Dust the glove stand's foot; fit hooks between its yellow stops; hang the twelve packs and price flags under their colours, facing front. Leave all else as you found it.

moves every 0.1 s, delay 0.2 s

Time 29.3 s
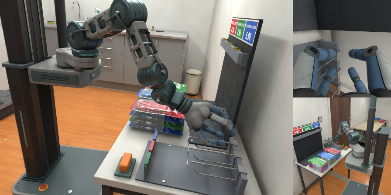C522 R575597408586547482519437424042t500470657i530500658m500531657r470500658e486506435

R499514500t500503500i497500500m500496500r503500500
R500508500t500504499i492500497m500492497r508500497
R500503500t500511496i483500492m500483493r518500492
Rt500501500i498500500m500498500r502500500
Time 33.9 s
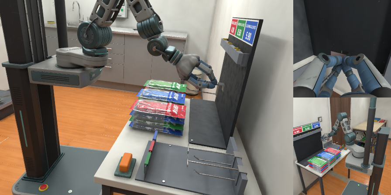C522 R569559453586547482519437424000t500490657i508500657m500508657r490500658e473467478

R507475549i482497489m497484490r525498484e484492539
R509474550499500500500t499515492i482497490m497484491r525497484e485494535
R510474550t499515492i482497490m497484491r525497484
R511474549t499515492i482497490m497484491r525497484
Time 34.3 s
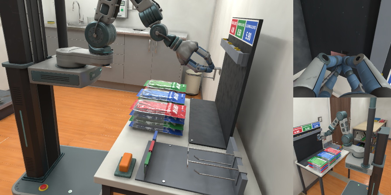C522 R570549474586547482519437425000t500490657i508500657m500508656r490500658e466464495

R511474548t499515491i482497489m497484490r525497483
R511474548t499515491i483497489m497484490r525497483
R512474548t499515491i483497489m497484490r525497483
R514475548t499515491i483497489m497485491r525497483
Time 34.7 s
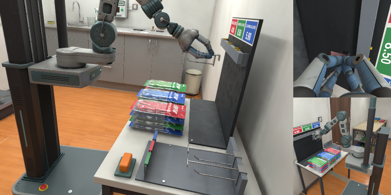C522 R574538494586547482519437425000t500490657i508500657m500508657r489500658e461462507

R515475548t499515491i483497489m497485491r525497483
R516476547t499515491i483497490m497485491r525497483
R516478543t499515491i483497490m497485491r525497483
R516482537t499515491i483497490m497485491r525497483
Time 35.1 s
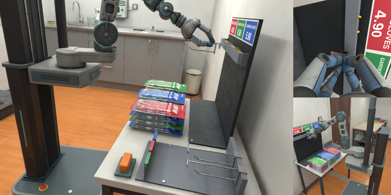C522 R579527515586547482519437425000t500490657i508500657m500508657r490500658e462463517

R515485529t499515491i483497490m497485491r525497483
R513489522t499515491i483497490m497485491r526497483
R507494512t499515491i483497490m497485491r526497483
Rt499515491i484497490m497485491r526497483
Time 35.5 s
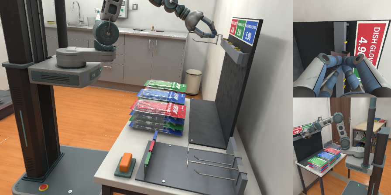C522 R585520529586548482519437425000t500490657i508500657m500508657r490500658e466464525

R500499499t499515491i484497490m496485492r526497483
Rt499515491i484497490m496486492r526497483
Rt499515491i484497490m496486491r526497482
R503499498t499515491i484497490m496485491r526497482
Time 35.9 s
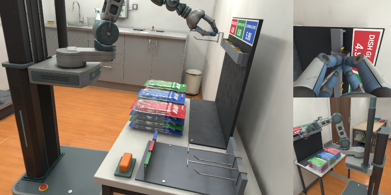C522 R587519531586547482519437425000t500490657i508500657m500509657r490500658e467464525

R508499496499499501500t499515491i484497491m496486492r526497483
R512501494t499515491i484497491m496486492r526497483
R512502495t499515491i484497491m496486492r526497483
R509502498t499515491i484497490m496486492r526497482
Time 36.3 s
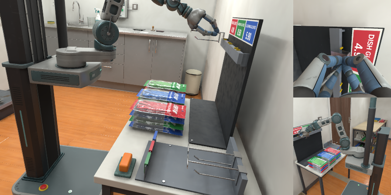C522 R589519530586548482520436426000t500490657i508500657m500509657r490500658e469465525

R505502499t499515491i484497490m496486492r526497482
R502504500t499515491i484496491m496486492r526497482
R500507500t499515491i484496491m496486492r526497482
R499510500t499515491i484496491m496486492r526497482
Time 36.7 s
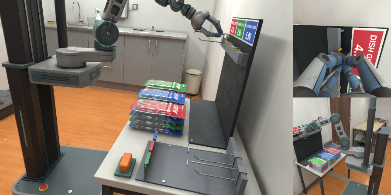C522 R592521529586548482520436426000t500490657i508500657m500509657r490500658e472466525

R499511500t499515491i484496491m496486492r526497482
R499511500t499515491i484496491m496486492r526497482
R500510500t499515491i484496491m496487493r526497482
R500508500t499515491i484496491m496487493r526497482
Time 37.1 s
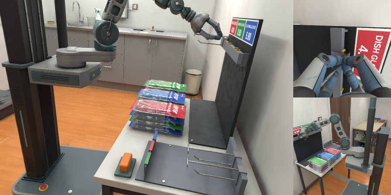C522 R592525529586548482520436426000t500490657i509500657m500509657r490500658e473467526

Rt499515491i484496491m496487493r526497482
Rt499515491i485496491m496486493r526497482
Rt499515491i485496491m496486493r526497482
Rt499515491i485496491m496486492r526497482
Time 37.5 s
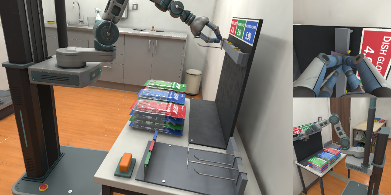C522 R592527529586548482520436426000t500490657i509500657m500509657r490500658e474467526

Rt499511493i488497493m497490494r521497487
Rt500504498i496499498m499497498r507499496
R500498500t500499500i501500500m500501500r499500500
Rt500497500i503500500m500503500r497500500
R500497500t500496500i505500500m500505500r496500500
R500496500t500484499i518500500m500518500r484500499
R499494500t500482499m500516500r482500498
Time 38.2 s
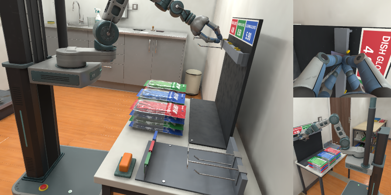C522 R592527529586548482520436426007t500486658i511500657m500512657r486500659e474467526

R499490500t500489500i512500500r488500499
R499484500t500498500r497500499
R497478498r501500500
R492476494
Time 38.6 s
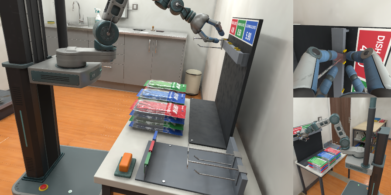C522 R592522529586548482520436426037t500471657i527500657m500527657r471500657e472466525

R486480481
R481488468
R480498456
R482508451
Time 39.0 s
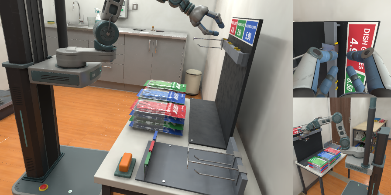C522 R587515522586548482520436426037t500472657i528500658m500528657r472500657e465463520

R484515450
R486519450
R487521450
R488523451501500500500
